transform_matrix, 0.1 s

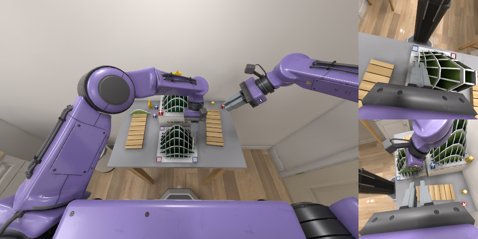R 458 -201 1131, 0 64 -77, 100 0 0, 13. L 398 -65 1001, -57 3 -82, 0 100 3, 1. Base. Head 0 54. Camera 122 0 1502, 58 0 -81, 1 -100 0
right matrix: -0.004 1.000 0.000 0.458 0.765 0.003 0.644 -0.201 0.644 0.003 -0.765 1.131; gripper: 0.013
left matrix: -0.824 0.000 -0.567 0.398 -0.019 0.999 0.027 -0.065 0.567 0.033 -0.823 1.001; gripper: 0.001
base: 0.000 0.000 0.000
head: 0.006 0.951

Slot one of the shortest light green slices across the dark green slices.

right matrix: -0.004 1.000 0.000 0.458 0.765 0.003 0.643 -0.201 0.643 0.003 -0.765 1.131
left matrix: -0.823 0.000 -0.568 0.398 -0.059 0.995 0.085 -0.067 0.565 0.104 -0.819 0.986; gripper: 0.000
head: 0.008 0.949
